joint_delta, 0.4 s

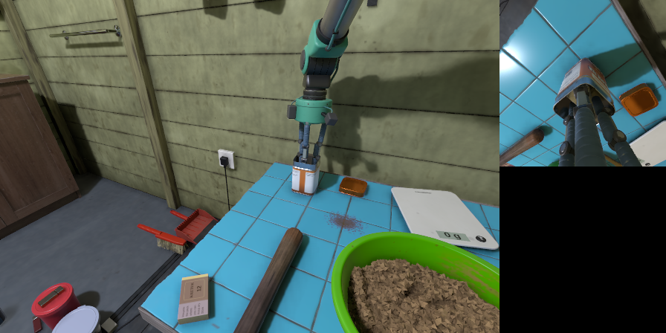R joints -15 80 19 33 5 55 -60, 907 253 88, -13 5 -99, 94 -31 -14, 31. Torso joints 156. Camera 238 291 451, 86 18 -48, 18 -98 -5

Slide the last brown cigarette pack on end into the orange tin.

R495417536560480461514501
